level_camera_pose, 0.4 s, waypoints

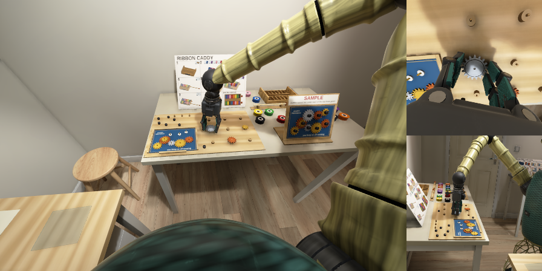R 38 463 537, 0 100 0, 96 -1 -28, 53. Camera 1300, 0 70 71, 100 0 0
R510616384500600500596499472053

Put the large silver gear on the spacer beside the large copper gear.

R472612377500600499586499450044
